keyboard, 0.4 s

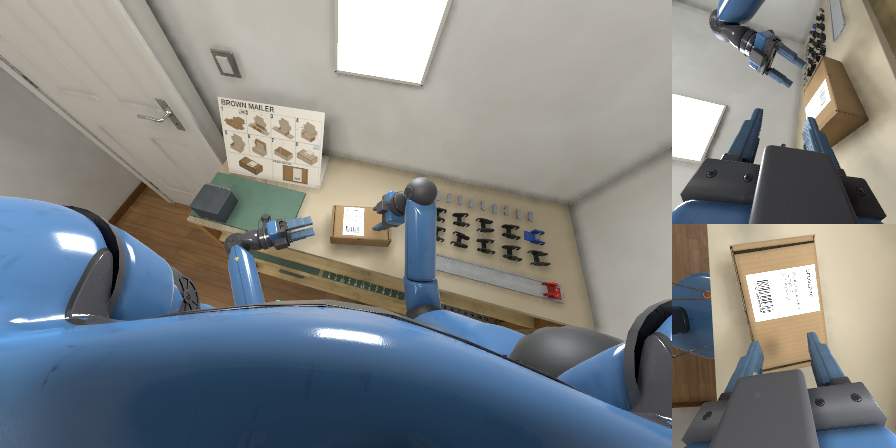R 141 666 361, -30 94 18, 7 -17 98, 59. L -86 641 317, 96 3 29, 0 99 -10, 54. Base. Head 9 63. Camera 1651, 0 89 45, 100 0 0

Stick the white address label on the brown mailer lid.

R> d74 r12 w8 i9 L> z6
